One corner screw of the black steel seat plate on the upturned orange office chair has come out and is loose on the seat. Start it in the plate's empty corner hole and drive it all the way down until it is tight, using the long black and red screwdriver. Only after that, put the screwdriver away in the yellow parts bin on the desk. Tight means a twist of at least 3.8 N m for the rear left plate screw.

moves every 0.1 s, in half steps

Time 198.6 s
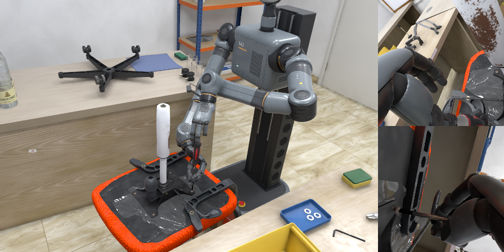C532 R511721492470550419594500466000t517540623i524553624m506550624r487551621e525674618 L513671500495599490526511596044t517484624i526423625m506423624r487460567e600625482

L517506542483524504500
L513514530488518503500
L506516515494510503500
L503508506498504502500
hold
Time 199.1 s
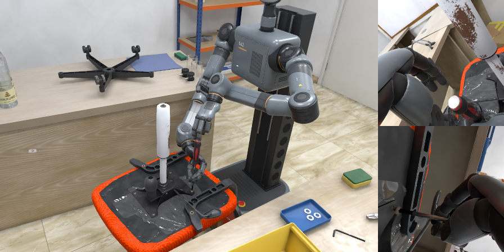C532 R511721492470550419594500466000t517540623i524553624m506550624r487551621e525674618 L516673506490598481538521590046t517485624i526421625m506421624r487460567e602626482

L500500500
Lt500499500i500501500
R500500498 L496510498500500498500m500502500
R499500494 L490528497500500496500m500501500e488504503
R499498492 L487540494500500496500t500498500i500501500
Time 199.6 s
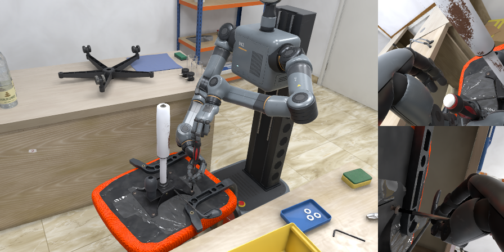C532 R511721491470550419594500466000t517540623i524553624m506550624r487551621e525674617 L515677506492598481539520590045t517484624i526422625m506422624r487460567e600627482

L489540493498500496500t500494500i500503500m500502500r500500498
L493540493t500498500m500503500r500500499
L496538496t500498500m500502500
L499534494t501494499i500504499m500504499r500500499
L499530494t500496500i500505500m500505500r500500501
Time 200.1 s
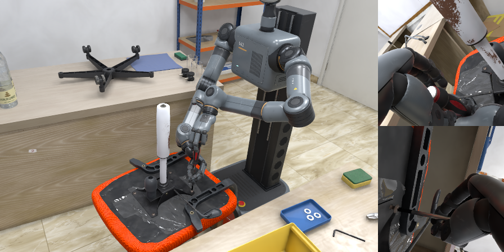C532 R511721491470550419594500466000t517540623i524553624m506550624r487551621e525673617 L513687504494598481539520590035t517478623i526427624m506426624r487460566e599631483

L498520496i500502500m500502500r500500501
R500500500 Lt500492499i500505500m500504500r500499498
L500502500t501485496i499508498m500507498r500500497
Lt501486497r500500497
Lt501492498r500500497
Li500505499r500500497
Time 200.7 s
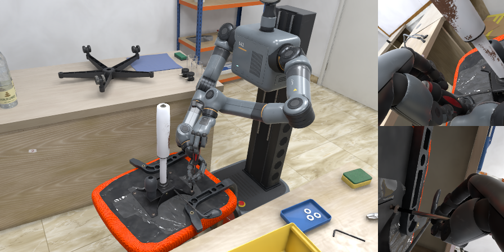C532 R511721491470550419594500466000t517540623i524553624m506550624r487551621e525673617 L513689504493598481539520590022t517471622i525432624m506431623r487460563e599632483

L497498492504500498500t501491498i500506499m500505499r500500497
L494496479510500497500r500500497
L492494469517500496500t501490498m500506499
L491496461521500494500t501489497i499507499r500499497
L489496454523500493500t501488497e517472492
